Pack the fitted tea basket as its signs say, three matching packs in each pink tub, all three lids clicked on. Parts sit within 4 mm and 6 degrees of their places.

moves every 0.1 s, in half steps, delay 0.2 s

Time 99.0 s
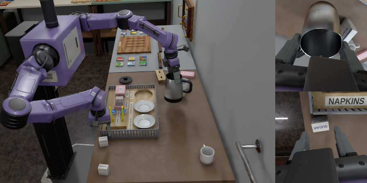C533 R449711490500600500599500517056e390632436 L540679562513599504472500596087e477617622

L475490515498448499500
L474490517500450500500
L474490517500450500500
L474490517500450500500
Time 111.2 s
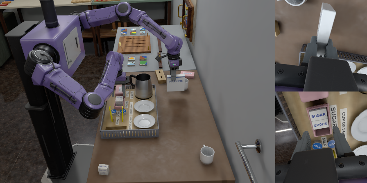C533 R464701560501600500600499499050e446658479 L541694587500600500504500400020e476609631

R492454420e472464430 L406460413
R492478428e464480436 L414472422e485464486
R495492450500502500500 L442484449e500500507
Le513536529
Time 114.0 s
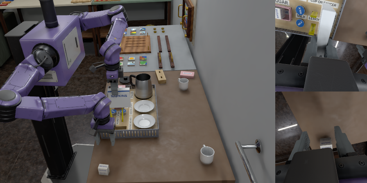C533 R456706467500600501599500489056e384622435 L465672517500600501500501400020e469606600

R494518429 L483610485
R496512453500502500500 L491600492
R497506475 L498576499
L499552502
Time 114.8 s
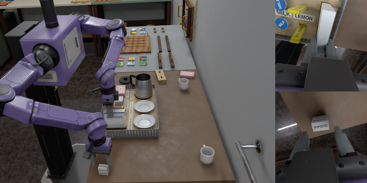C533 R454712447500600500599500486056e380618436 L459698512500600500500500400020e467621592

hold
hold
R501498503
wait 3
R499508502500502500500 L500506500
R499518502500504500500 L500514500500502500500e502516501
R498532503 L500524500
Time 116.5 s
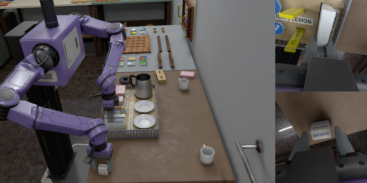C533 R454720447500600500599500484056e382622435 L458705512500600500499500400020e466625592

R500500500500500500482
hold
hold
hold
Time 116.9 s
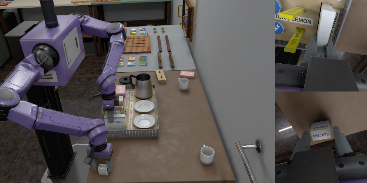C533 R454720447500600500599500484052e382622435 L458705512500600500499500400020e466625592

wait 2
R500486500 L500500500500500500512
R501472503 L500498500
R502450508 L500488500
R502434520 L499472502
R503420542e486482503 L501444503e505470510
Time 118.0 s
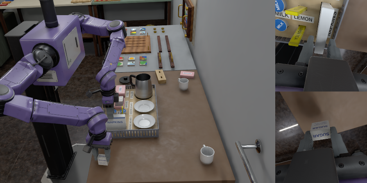C533 R454707453500600500599500484040e379618436 L459698512500600500499500400032e467621593

R513444637500494500500 L508486603500490500514e536474592
R516452640500494500500 L511512626502488501500e537480613
R515456642500494500500e585574502 L512522638502486501500e532486622
R514462644500494500500 L511526644502486501500e524490627
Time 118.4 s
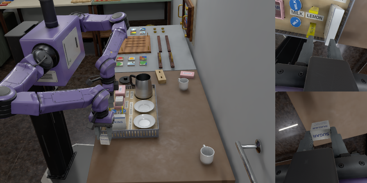C533 R456697469500600500599500487040e383621435 L459689519500600500502500400033e472614603

R514464644500494500500 L510526646502486501500e516496631
R513470645502494501500 L510526646502486501500e507498632
R513472648502494501500 L510526646502486501500e496500638
R513478648500494500500 L511526644502486501500e486504636
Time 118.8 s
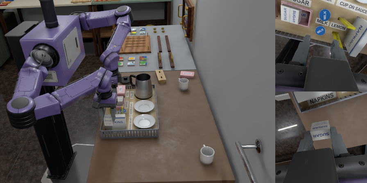C533 R458689495500600500600500490040e399633436 L461692544500600499510499401046e476612623

R513484648500494500500 L511526644500486500500e473506638
R513492648500494500500 L511526644502486501500e462508641
R513500645500494500500 L510528646502486501500e448512644
R513512634500494500500 L510528646502488501500e434516640
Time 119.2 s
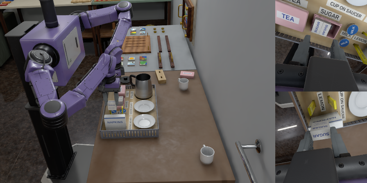C533 R461685516500600500600500494040e422643446 L463695565500600500517499401046e475613646

R510524618500494500500 L510528646502488501500e418524640
R508540598 L510526646501488498500e400524638
R507554581503496499500 L508526645503486499500e388530628
R504566559 L509526643503486499500e374530620
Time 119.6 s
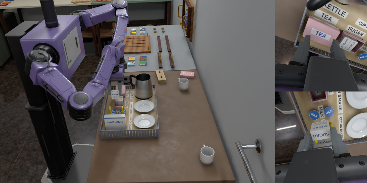C533 R463686542500600499600500497040e441646463 L465700591500600499525499403046e465615670

R502572539 L509528643502486501500e361536606
R502564520 L509528643502486501500e352538591
R500550507 L510528639502488501500
R499528502 L508536619503490499500
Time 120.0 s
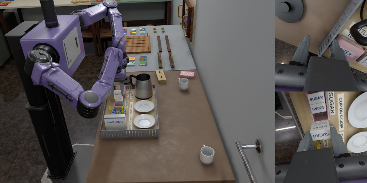C533 R464696553500600499600500499040e445654473 L467704614500600499532499405046e445620690

L505544592503492499500
L504546559503494499500
R501502498 L502540532
hold
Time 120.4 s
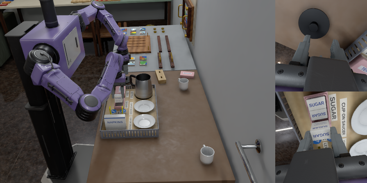C533 R464702554500600500600500499040e443658474 L468709634500600499538499408046e424626700

L500512504
L500502500500500500500
L500500500
L500500500
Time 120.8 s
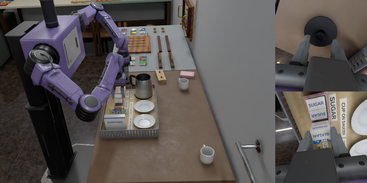C533 R464702554500600500600500499040e443658474 L469714638500600500540500408046e423626700

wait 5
R499506497 L500510500
R499516497 L500522500
R499528497 L500540500
R501538498 L500550500
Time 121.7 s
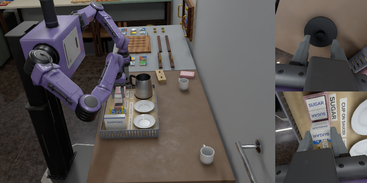C533 R464703554500600500600500499040e443658474 L469715638500600500540500408046e423626700

R500544500 L498548499
R500546500e480528502 L500536500
R500542500 L497522501
R498536499 L500512500
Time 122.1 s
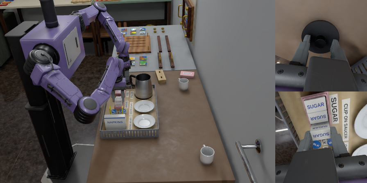C533 R464709554500600500600500499040e441661474 L469723638500600500540500408046e428626699

hold
R500512500
hold
L500500500500500500466
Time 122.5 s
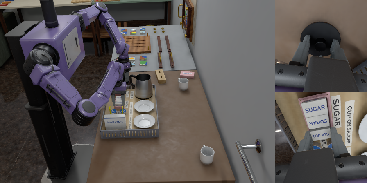C533 R464714554500600500600500499040e438664474 L469725638500600500540500408046e429626698

hold
hold
hold
hold
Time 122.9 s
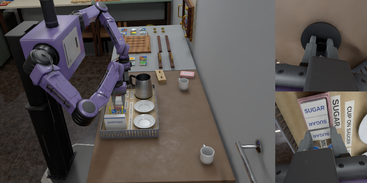C533 R464715554500600500600500499040e438665474 L469725638500600500540500408023e429626698

hold
R500500500500500500510 L500490500
R500498500 L500476500
R500488500 L501448498
R499476497 L503424495
R505462491503506499500e508482491 L508400484
R511452481503514499500e506478483 L515386472500498500500
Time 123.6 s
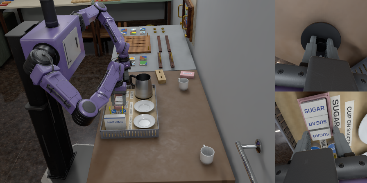C533 R464714554500600500600500499050e438664474 L469722638500600500540500408022e427626699

R521452469503526499500e500474472 L524384456
R531454456503536499500e497468466 L532390442502496501500
R538462448503544499500e492468460 L541400429502496501500
R541466443504546500526e487470459 L548410417502494501500
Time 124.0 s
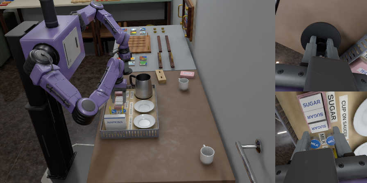C533 R465708552500600501600500495050e439661472 L470707635501600499540499408022e424625700

R543472440503548499500e484472460 L554422407500494500500e605442442
R542474439503548499500e482474461 L557432399500494500500e608442430
R542476439503550499500e481476463 L561442392497494501500e603446418
R543478440504548498500 L563448388497494501500e598446407
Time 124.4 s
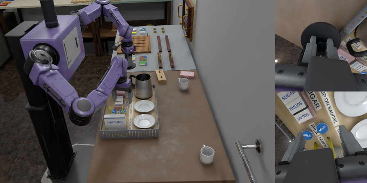C533 R472701543501600503595500468076e438656465 L478689622500600501543501410022e439616694

R543480440504548498500 L564456387498494499500e589454402
R543480440504548498500 L564466387498494499500e582462395
R542482439504550498500 L560482393498494499500e570474400
R542482439502550497500 L554498407498494499500e559492410
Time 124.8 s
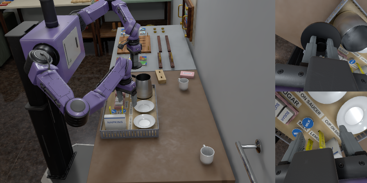C533 R478698534503600504584500446076e434652459 L487681607499600500546501411022e456607679

R543482440502548497500 L541520429
R543482440502548497500 L529536452
R543484440502548497500 L517542475498498499500
R543484440502548497500 L511536490
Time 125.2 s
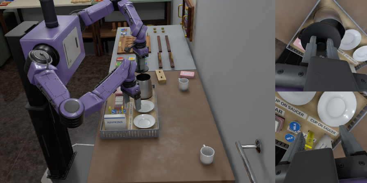C533 R486695523506600505564500423076e431649455 L497678588499600500549501413022e466604664

R543484440500548496500e491486488 L504522498
R543484440499550497500e493486489
R542486439499550497500e494490491
R543486437500550496500e494488491 L499500502
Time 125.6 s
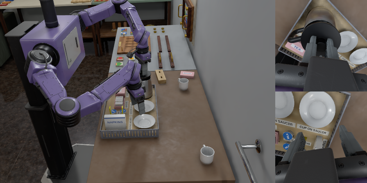C533 R493692513509600504540500408076e429645451 L499684585500600500550500413022e469607660

R543484437500548496500e495488492
R542484439500548496500e497488493
R542484439500548496500e500488496
R542486439500548496500e502486497
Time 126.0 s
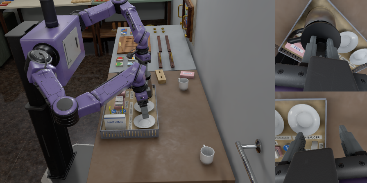C533 R500690503512599501513500401076e428644450 L499685585500600500550500413022e469607660

R543486437500548496500e504490500
R543484437498548496500
R543486437498550496500
R542484439498550496500
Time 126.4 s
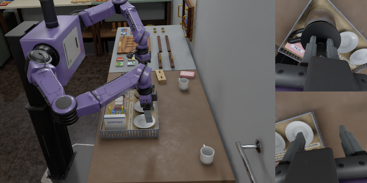C533 R507687493514599498486500401076e429641450 L499685585500600500550500413022e469607660

R543484437498550496500
R540484438498548496500e515492509
R540484438498546496500
R538486441498546496500
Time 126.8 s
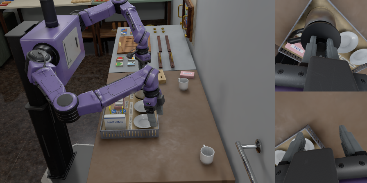C533 R514685482514599493458500409076e431639450 L499685585500600500550500413022e469607660

R535486446498542496500
R530490455498536496500
R521492469498526496500
R513494478498516499500
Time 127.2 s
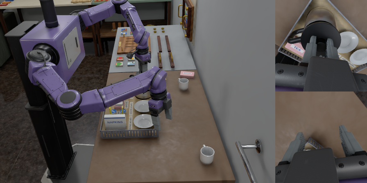C533 R520683473513598489439500421076e434638452 L499685585500600500550500413022e469607660

R506496490498508499500
R503498495
hold
hold
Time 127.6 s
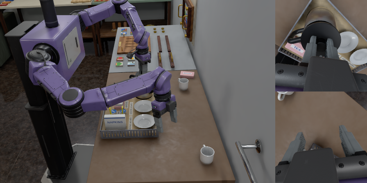C533 R523682468513598486428500431076e436636454 L499685585500600500550500413022e469607660

L499506502
L499512502
L499518502
L499518502
L500518500
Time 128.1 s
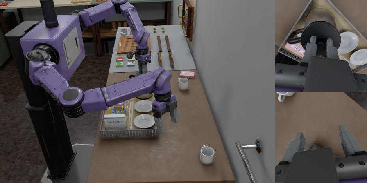C533 R523682468513598486427500431076e436636454 L499685585500600500550500413022e469607660

L500518500
L500518500501500498500e503514499
L500522500
hold
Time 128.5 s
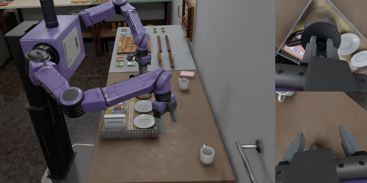C533 R523682468513598486427500431076e436636454 L499688585500600500550500413022e469608660

hold
hold
L500510500
L500502500
L500492500
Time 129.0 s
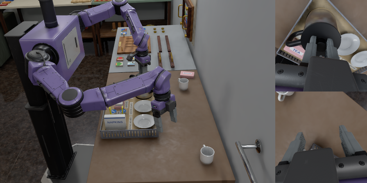C533 R523681468513598486427500431076e436636454 L499688585501600500550500413022e469609660

L500484500
hold
L500484500
hold
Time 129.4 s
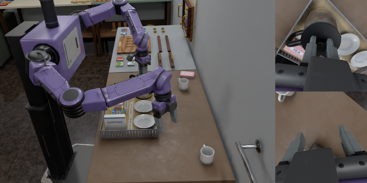C533 R524682468513598486427500431076e436637454 L499688585500600500550500413022e469609660

hold
hold
hold
R503508499 L500502500
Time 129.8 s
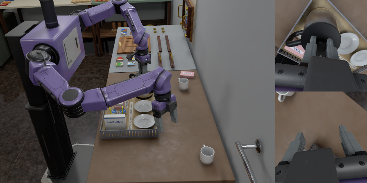C533 R523681468513598486427500431076e436636454 L499687585500600500549500413022e469608660

R507520497 L500506500
R514542492 L500508500
R523562488e512524519 L500508500
R531582484e520532529
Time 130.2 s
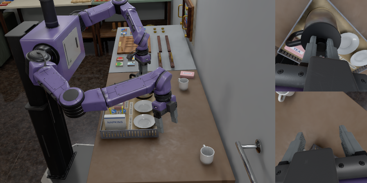C533 R524683468513598486427500431076e436637454 L499687585500600500550500413022e469608660

R534592483e523538535 L500502500500500500514
R532588482e523532535
R528576484e522526534 L499498502
R521556489 L497490501
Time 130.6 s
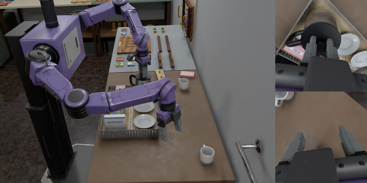C533 R528694465512598486427499432076e439641458 L499688585500600500550500413033e469608660

R516536493 L499476502e496496507
R508520498 L501454503
L505440510500504500500
R500502500 L517444529500510500500
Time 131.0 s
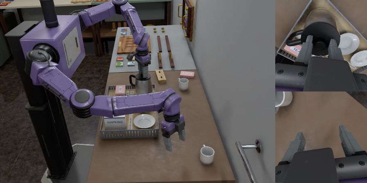C533 R532705463513598486427500431076e442644463 L499687585500600500550500413036e469608660

L528464550500518500538
L544494574500524500500e479518546
L556520592500530500500e479536550
L562544605502534501500e478546552
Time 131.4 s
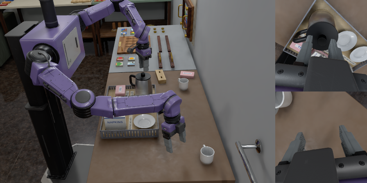C533 R533706463513598486427500431076e442645463 L501678589500600500546500411050e467605663

L565558609502536501500e479550546
L563568608502538501500e482550538
L564572606500538500500e483548532
L564576606501536498500e488550523
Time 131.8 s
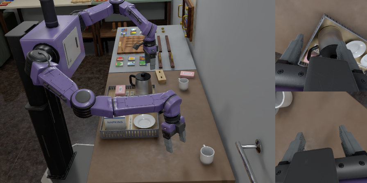C533 R533706463513598486427500431076e442645463 L511683604500600500529500404074e463611671

L564576606501536498500
L562578605501536498500
L562578603501536498500
L562578603501536498500
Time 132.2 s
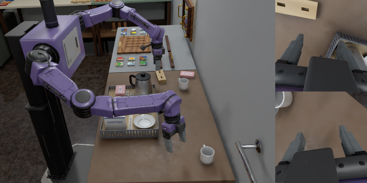C533 R533706463513598486427500431076e442645463 L521695622499600500508500400074e461619676

L560574597501534498500e507542488
L554566589501530498500e509542485
L546556575499526497500e513540482
L533540553499518497500e508532486
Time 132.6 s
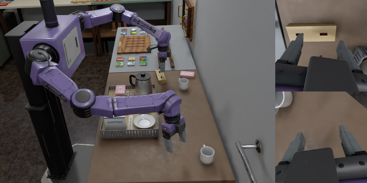C533 R533706463513598486427500431076e442645463 L530706636499600500491500400074e461626675

L524526533499512497500e507520488
L513512517501506498500
hold
hold
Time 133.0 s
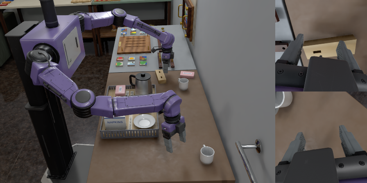C533 R533706463513598486427500431076e442645463 L538716649500600500476500403074e463632673

hold
B501500500
B509500500
B523500500
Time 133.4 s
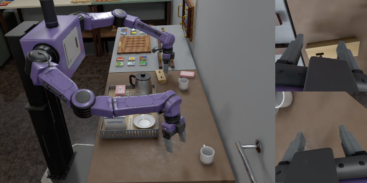C533 R533706463513598486427500431076e442645463 L539716650500600500475500403074e463632672

B540500501
B553500503
B559500503
B557500503
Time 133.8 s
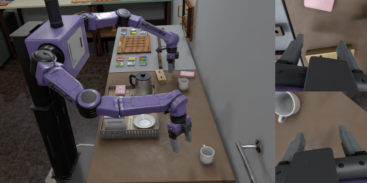C533 R542705461514598486427500432076e450645462 L548716648501600500475500403074e471632671

B548500502
B534500502
B516500501
hold
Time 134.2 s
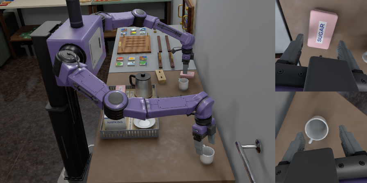C533 R565707459513598486427499431076e472645460 L571717646500600500475500403074e493632669

hold
hold
hold
hold
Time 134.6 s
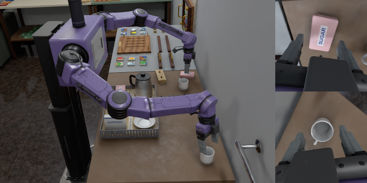C533 R567705460513598486428500431076e477645460 L571716647501600500476500403074e496632669

hold
hold
hold
hold
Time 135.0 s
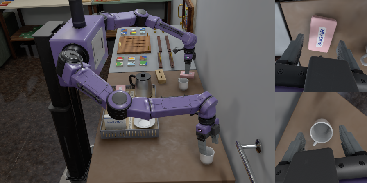C533 R567706459513598486427500431076e476645459 L572717646500600500475500403074e496632668

hold
L500510500
L499520502
L499538502
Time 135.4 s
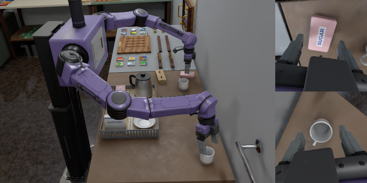C533 R567706459513598486427500431076e476645459 L572717646500600500475500403074e496632668

L500548500
L500548500
L500538500500502500500
L500522500
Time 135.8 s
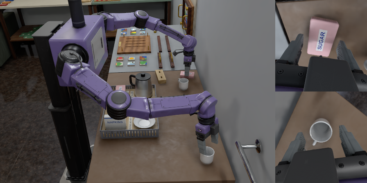C533 R567706459513598486427500431076e476645459 L572722646500600500475500403074e497634667

hold
L500504500
hold
L500500500500500500474
